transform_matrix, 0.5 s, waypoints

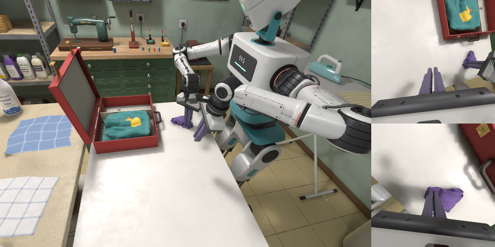R 351 -43 17, 0 0 -100, 67 -75 0, 4. L 396 219 170, 16 -26 -95, -7 -96 26, 7. Base. Camera 618 729 681, -24 -74 -63, -96 26 7
right matrix: 0.746 0.666 0.003 0.351 0.666 -0.746 -0.002 -0.043 0.001 0.003 -1.000 0.017; gripper: 0.004
left matrix: 0.984 -0.068 0.163 0.396 -0.023 -0.964 -0.263 0.219 0.175 0.255 -0.951 0.170; gripper: 0.007
base: 0.000 0.000 0.000

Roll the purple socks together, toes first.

right matrix: 0.751 0.660 0.037 0.349 0.661 -0.750 -0.034 -0.042 0.005 0.050 -0.999 0.025; gripper: 0.042
left matrix: 0.984 -0.068 0.162 0.396 -0.023 -0.964 -0.263 0.219 0.174 0.256 -0.951 0.170; gripper: 0.008
